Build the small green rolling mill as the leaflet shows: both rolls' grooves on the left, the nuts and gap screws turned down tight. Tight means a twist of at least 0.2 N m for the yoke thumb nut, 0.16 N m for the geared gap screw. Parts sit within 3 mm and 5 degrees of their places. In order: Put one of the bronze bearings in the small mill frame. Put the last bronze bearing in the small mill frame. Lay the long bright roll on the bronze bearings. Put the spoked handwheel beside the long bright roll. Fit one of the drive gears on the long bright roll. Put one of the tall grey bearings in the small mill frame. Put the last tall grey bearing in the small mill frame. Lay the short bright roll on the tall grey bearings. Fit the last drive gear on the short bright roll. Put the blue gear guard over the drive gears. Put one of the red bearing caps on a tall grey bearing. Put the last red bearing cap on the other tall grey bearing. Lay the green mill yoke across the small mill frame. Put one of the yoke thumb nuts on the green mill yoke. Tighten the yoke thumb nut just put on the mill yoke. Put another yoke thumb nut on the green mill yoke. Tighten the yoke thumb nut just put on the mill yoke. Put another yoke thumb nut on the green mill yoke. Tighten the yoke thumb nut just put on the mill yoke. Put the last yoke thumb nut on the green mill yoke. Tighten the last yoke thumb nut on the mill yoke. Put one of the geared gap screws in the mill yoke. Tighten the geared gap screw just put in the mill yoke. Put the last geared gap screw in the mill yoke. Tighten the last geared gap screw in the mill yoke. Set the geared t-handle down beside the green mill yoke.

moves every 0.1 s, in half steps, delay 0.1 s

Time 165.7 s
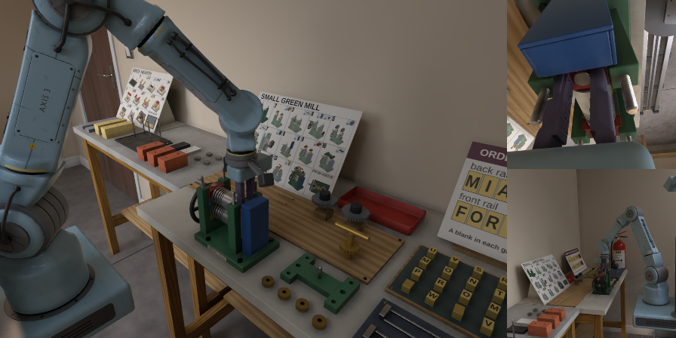C526 R493600407499600499429499429019e434496385

hold
R499504498
R497498497
R497472497
R500442500
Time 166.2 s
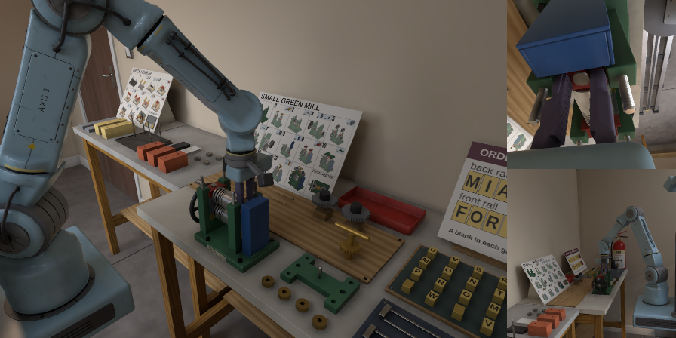C526 R493597407499600499429499429019e432495384

R500428500
R508436494
R539464466
R569488439500502503500
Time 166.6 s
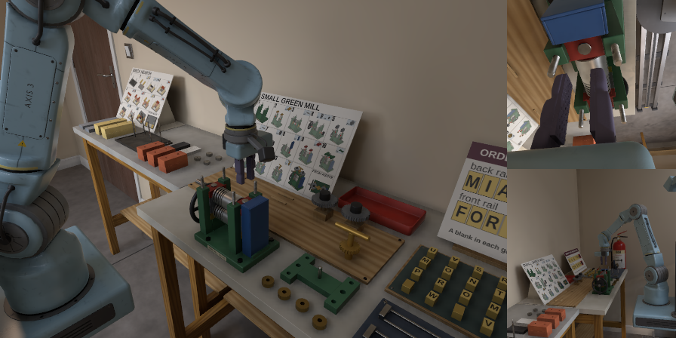C526 R496584404500600499430500429019e428493383

R582502427
R581504425500500500539
R576516429
R574536436
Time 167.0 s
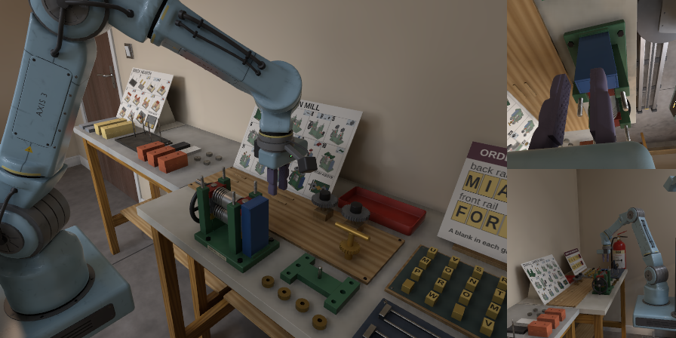C526 R514586388499600500429499429030e441499378

R563562447
R549582458499502498500
R539596466
R534600472
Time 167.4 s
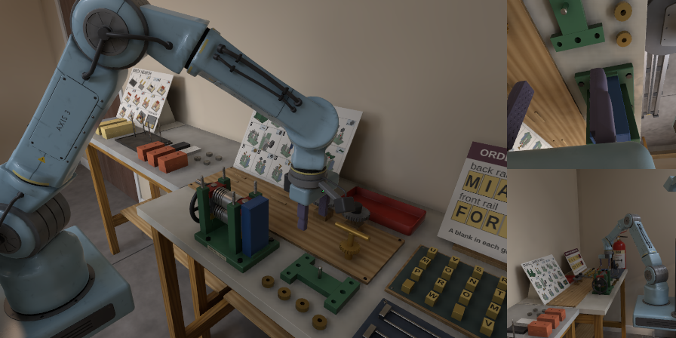C526 R525603377499600499429498430058e456509373

R533602474
R528592477
R517554486
hold
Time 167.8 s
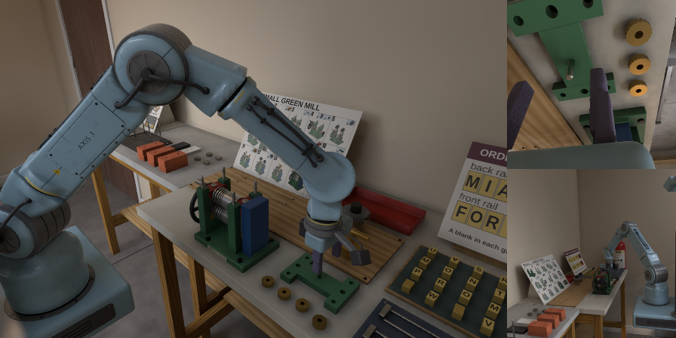C526 R531621373498600499428498430058e467520370

R500500503
hold
R497506503
R491522508
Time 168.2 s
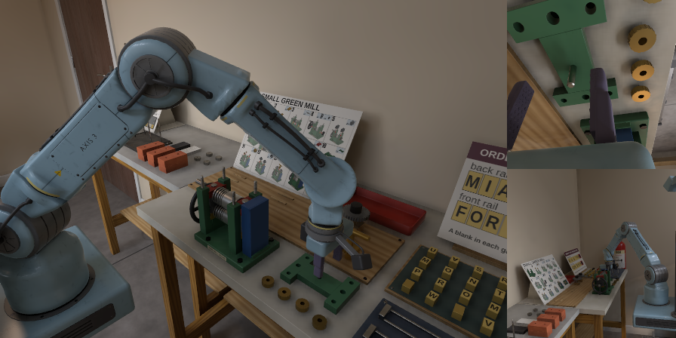C526 R531621373499600499429499430058e467520370

R487540513
R490544513
R493538511
R499532508
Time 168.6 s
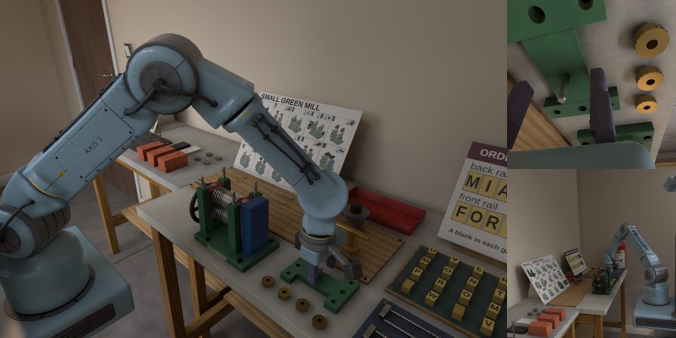C526 R529630376499600499429499430058e469523372

R502528506
R501514502
hold
R500502500
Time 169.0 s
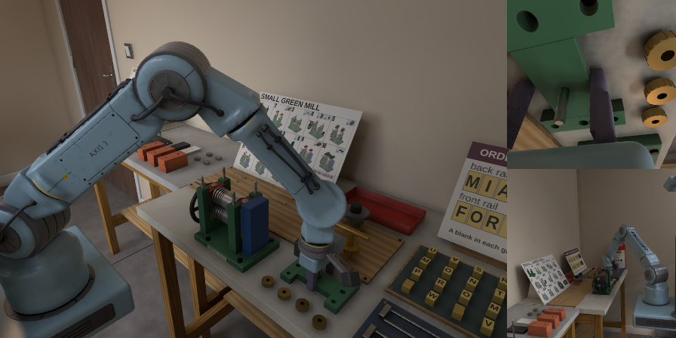C526 R529634376499600499429499430058e471525372

R500500500501500502460
R501500502501500502460
R501500502500500500460
R501500502500500500460
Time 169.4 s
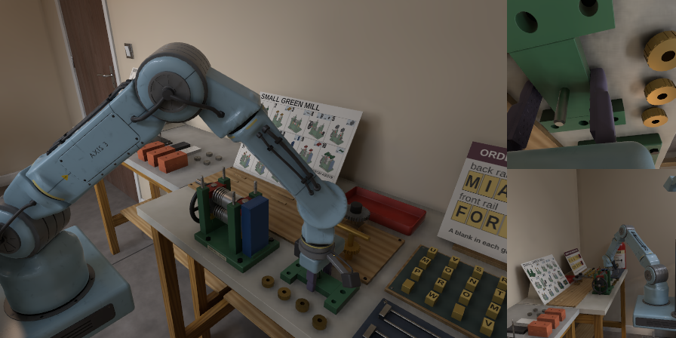C526 R529634376498600500429499430044e471525372

R501500502500500500490
R501500502500500500490
R501500502500500500490
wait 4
R501468502
R498432504
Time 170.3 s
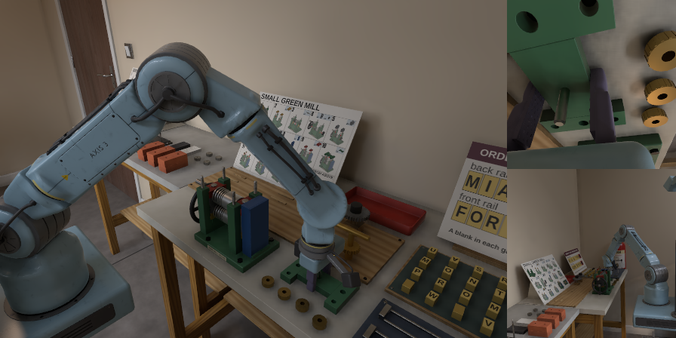C526 R529632376497600499429498430044e471524372

R487400513
R473382521
R466380528
R464382529
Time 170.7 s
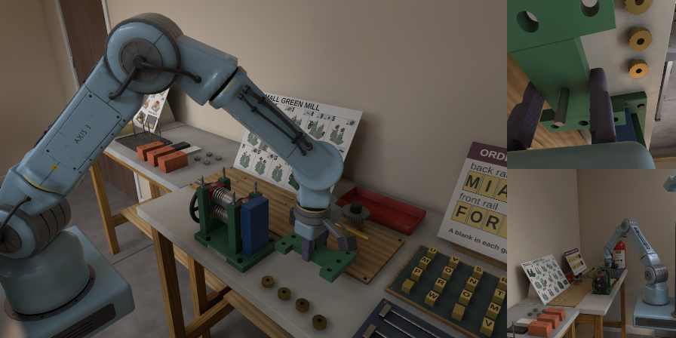C526 R524610380498600499429498430044e458511374

R464388529
R461392531
R450402540
R437416553
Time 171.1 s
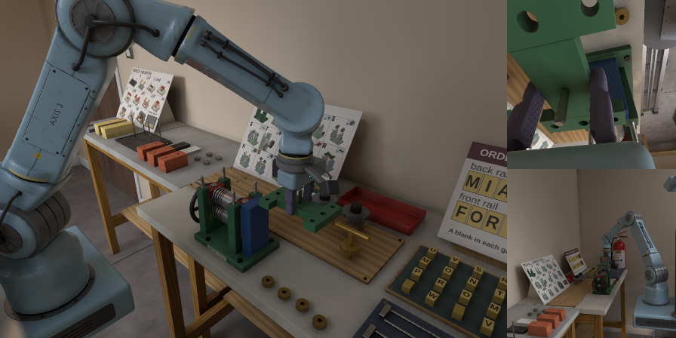C526 R515588388498600499428498430044e443500377

R425446563
R414474569
R410496570
R408506571
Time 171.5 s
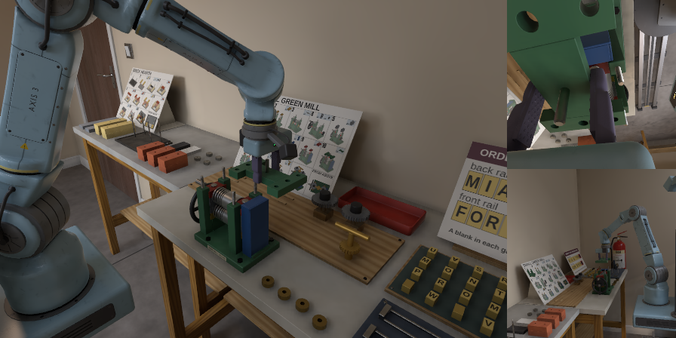C526 R497582402498600499428498430044e428493382

R411514568
R416518562
R447510540
hold
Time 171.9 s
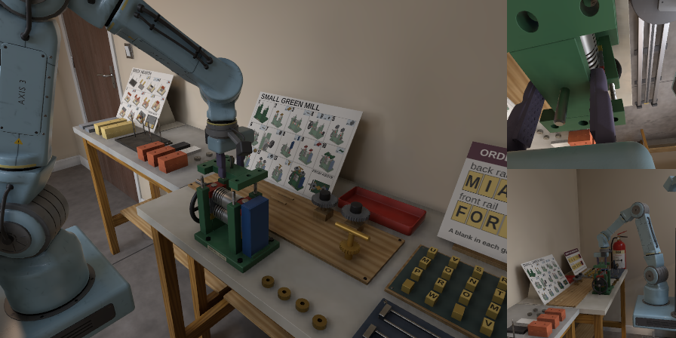C526 R480586415498600499429498430044e419491385

R502494499
hold
hold
R502498499
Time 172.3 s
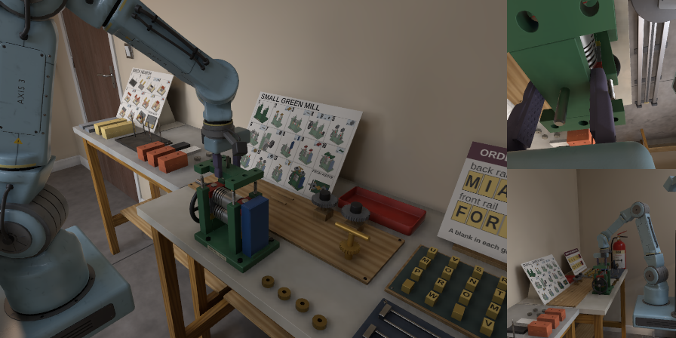C526 R481586415498600499429498430044e419490385

R499502498
R499506498502498499500
R499504498
R500504500
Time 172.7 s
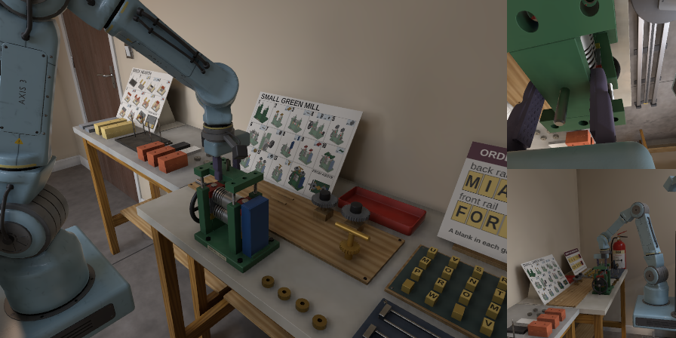C526 R480588414498600499429498429044e420491385

R500504500
R500506500
R500504500
R500504500
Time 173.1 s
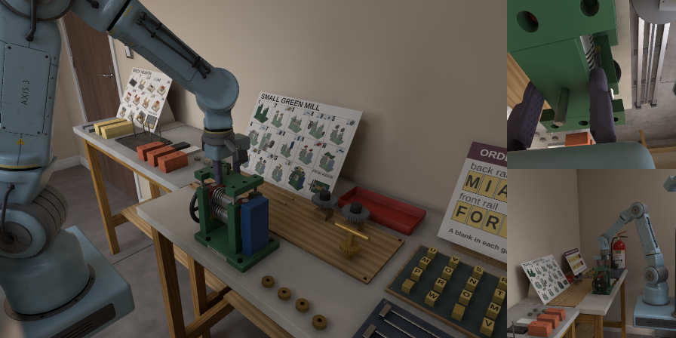C526 R480591415498600499429498429044e422491386

R500504500
R500504500
R500504500
R500504500
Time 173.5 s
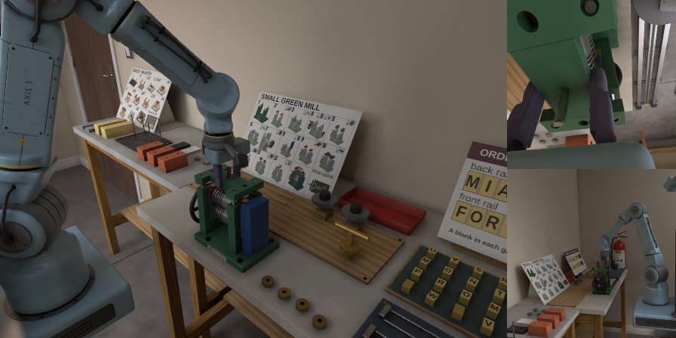C526 R481593415498600499429498429044e423492386

R500504500
R500506500
R500506500
R500504500
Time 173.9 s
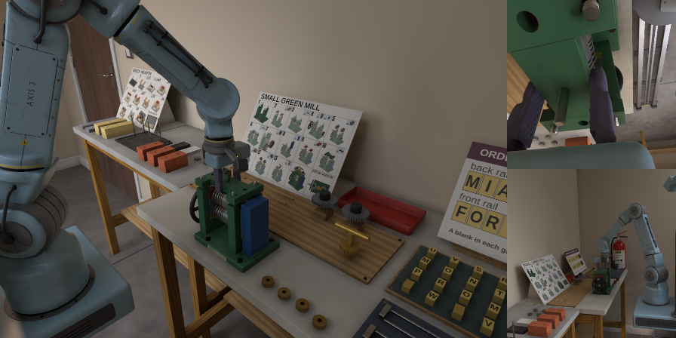C526 R481596415498600499429498429044e425492386

R499504498
R499504498500500497500
R500504500
hold
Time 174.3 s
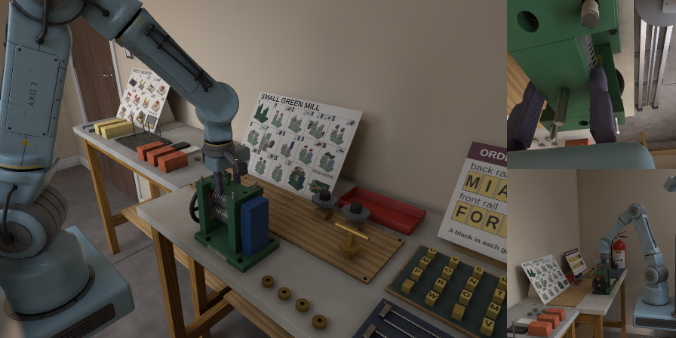C526 R480597415499600500429499429044e425492386

R500494500502500499500
hold
hold
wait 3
R500494500500500500510
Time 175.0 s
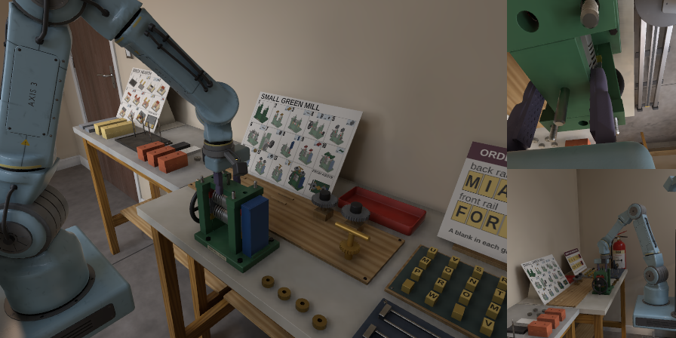C526 R480597414499600500429499429044e425492386

R500500500500500500508
hold
hold
hold
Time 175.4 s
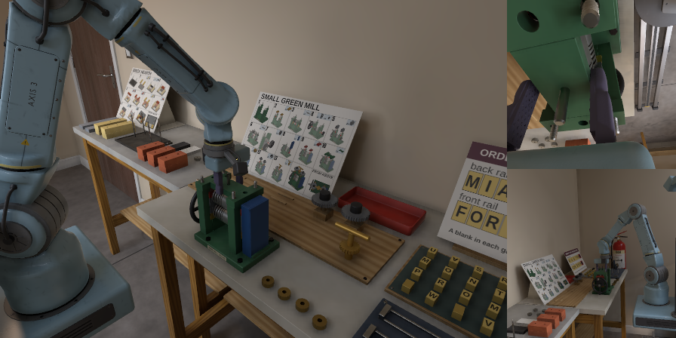C526 R480597415499600500429499429052e425492386

R499500498
R495498497
R495480497
R499452498
R507428489500504500500
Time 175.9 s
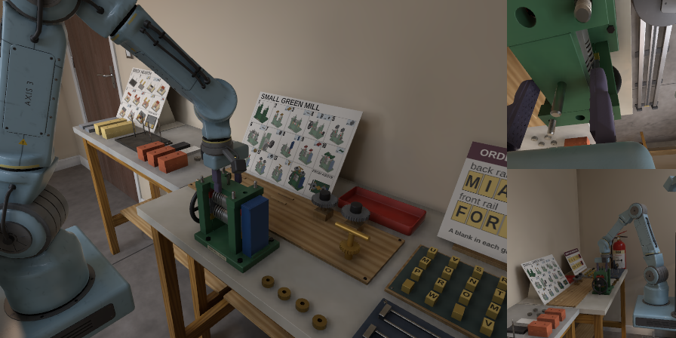C526 R480592414499600500429499429052e421491385

R516414472498510501500
R532432444498522501500
R549466417501534502486
R560490398501540502500
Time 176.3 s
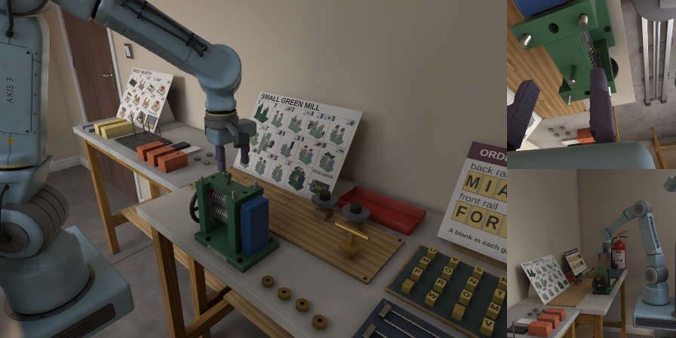C526 R487578402499600500419499442051e417490382

R561500394500538500500
R558514400500536500500
R554536408500536500500
R542568431498528501500
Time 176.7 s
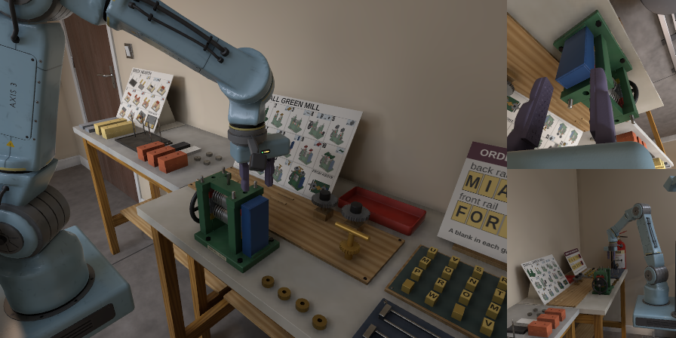C526 R499581380498600501405499468038e427493377

R524598463497514500500
R510616487499504498500
R504620499
R501622502
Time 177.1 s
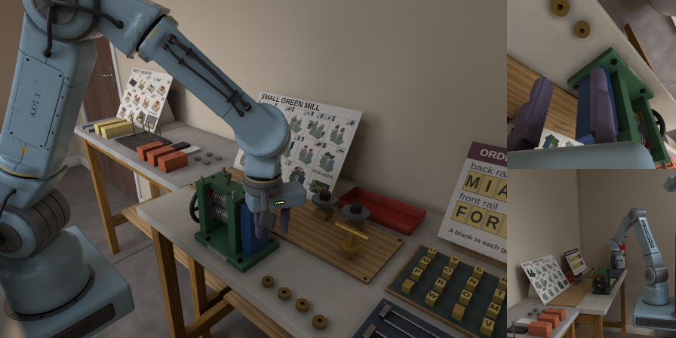C526 R503605375498600500403498474038e442500375

R501620504500502500500
R500588503
R498538501
R498506501
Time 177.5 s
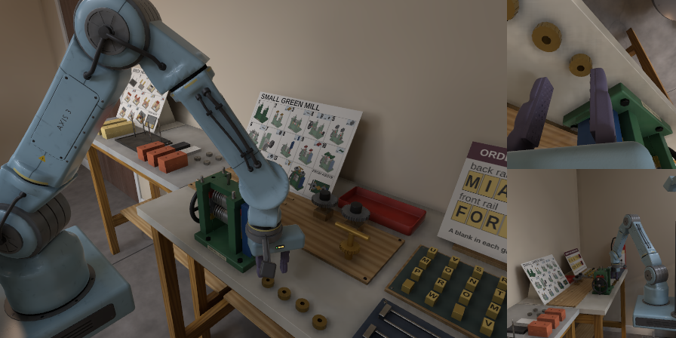C526 R503623375498600500403498475038e453507375

hold
hold
R498510507
R495526517
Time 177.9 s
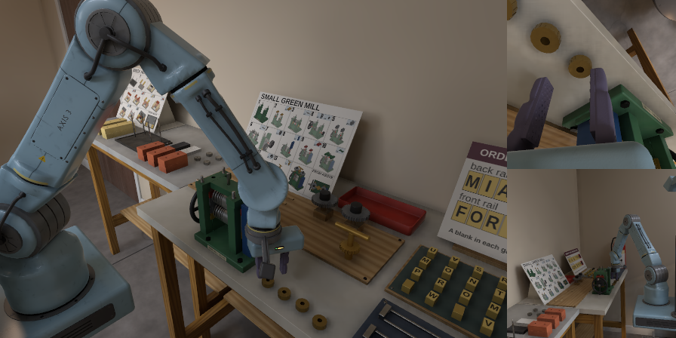C526 R503624376498600500403498475038e454507375

R497534518
R498532514
R500528510
R505524506
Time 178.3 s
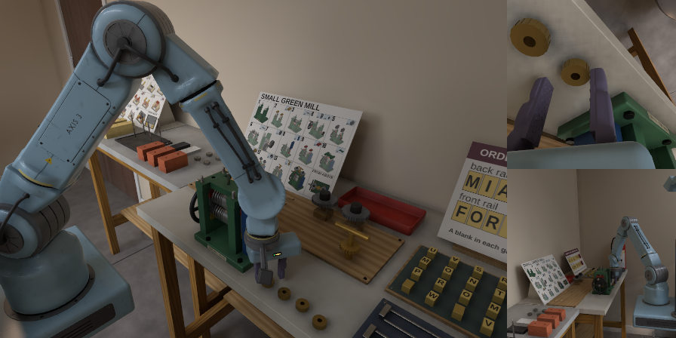C526 R502631379498600500403498475038e458511377

R504518502
R502506499500500500462
R500500500
hold
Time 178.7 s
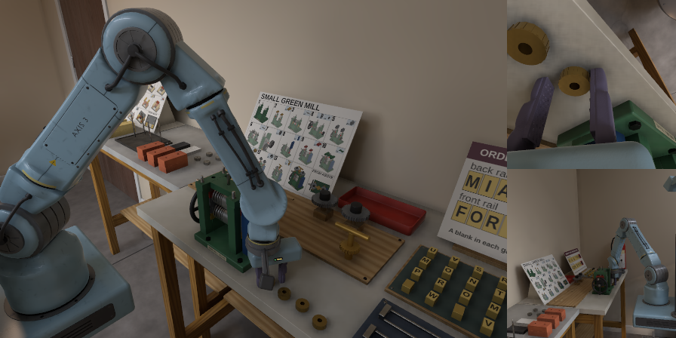C526 R503633379498600500403498475028e460513377

hold
hold
hold
R500468500
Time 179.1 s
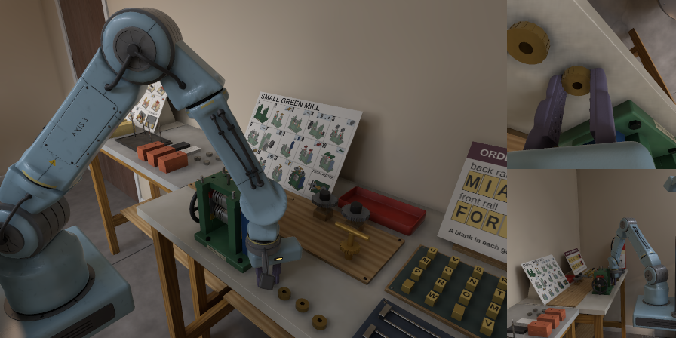C526 R503633379498600500403498475023e460512377

R500432503500498500500
R493404516500484500500
R487394528500470500500
R485388535500464500500
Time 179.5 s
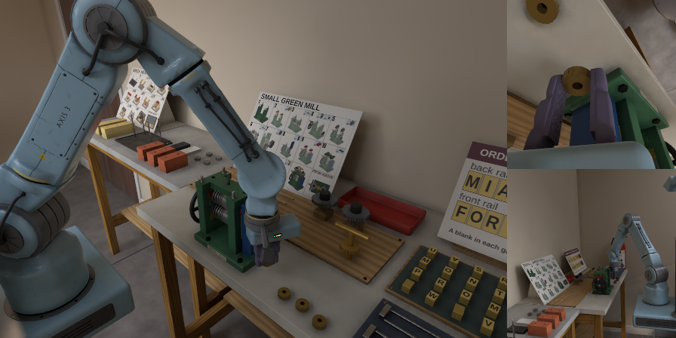C526 R502614382498600500407499463023e447503377

R483388537500462500500
R484388538500462500500
R483388539501462502500
R479396547501460502500
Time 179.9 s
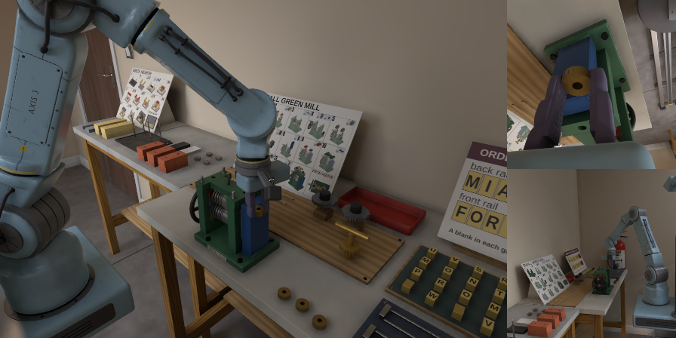C526 R498589391499600500421499439023e430494379

R473410562500456500500
R464440586500456500500
R458474601501460502500
R456506605501462502500
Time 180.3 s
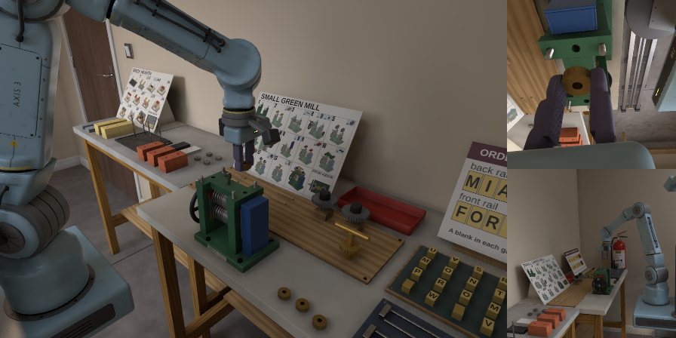C526 R491576408499600500445499417023e421491382

R453528604500462500500
R455548597500462500500
R460556588500464500500
R477538552500478500500
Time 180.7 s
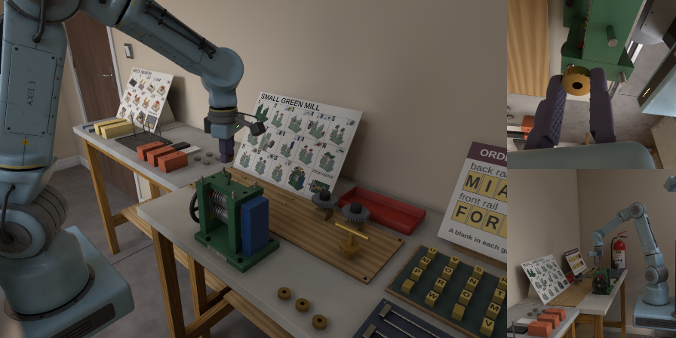C526 R481585430499600499471499404023e424492388

R491512515
hold
hold
hold
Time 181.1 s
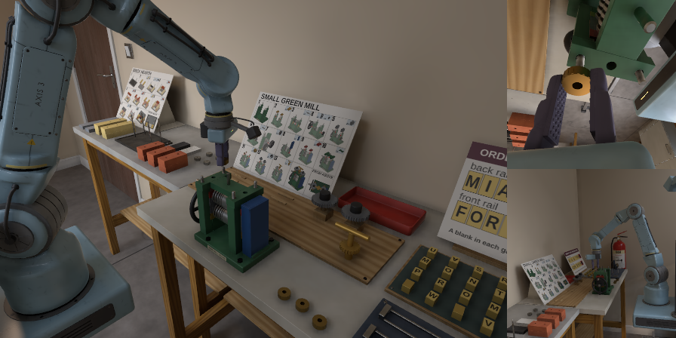C526 R480586432499600499474499404023e425493389

hold
hold
R503500500
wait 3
R499502498
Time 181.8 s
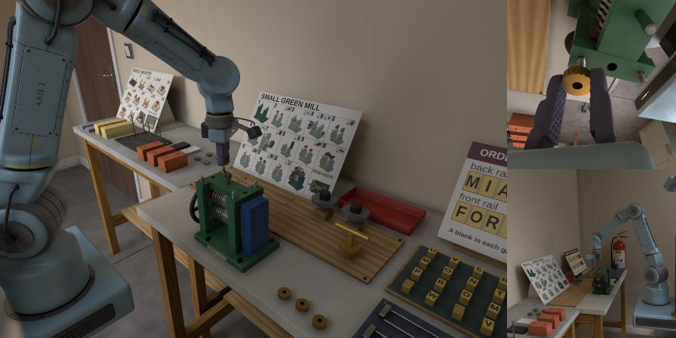C526 R480586432499600499473499404023e425493389

R499506498
R499508498501500502500
R497508500
R497510500
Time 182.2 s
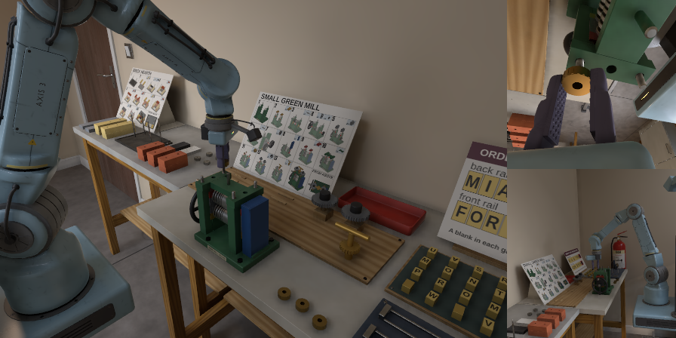C526 R480588431498600500474499404023e426493389

R500510500
R500510500
R500510500
R500510500
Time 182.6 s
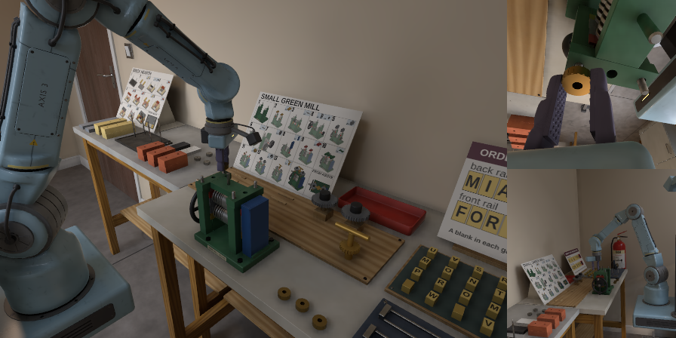C526 R480590431498600500474499404023e427493389

R500510500
R502506499
R500500500
hold
hold
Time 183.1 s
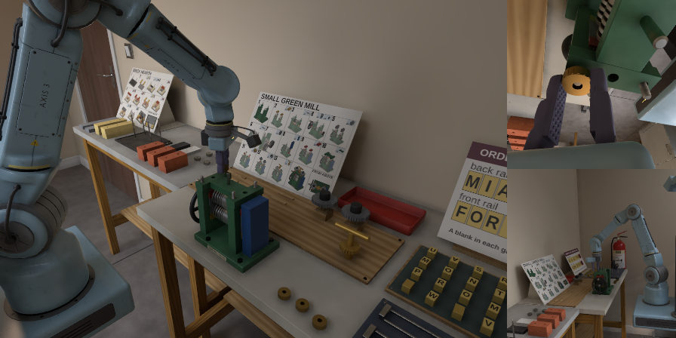C526 R480591431498600500474499404023e427494390

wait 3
R498500501500544500500
R495500504500588500500
R495500507497600500500
R496500508498602501500
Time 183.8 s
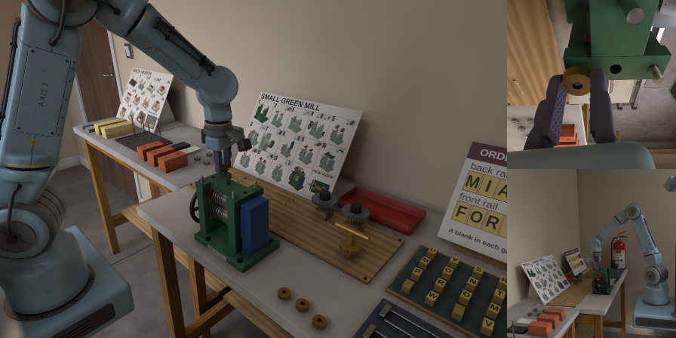C526 R478591432498600500430499429023e426493392

R498500510498604501500
R500500510498604501500
R500500510498602501500
R503500510498604501500
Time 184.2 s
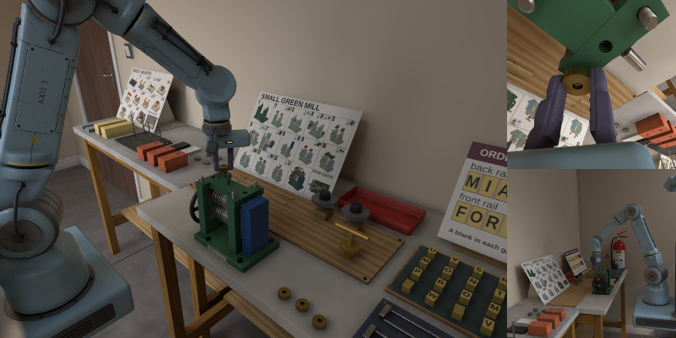C526 R478591434498600501400498500023e424493395

R505500509497602503500
R506500508497602503500
R506500508498604501500
R508500507498602501500
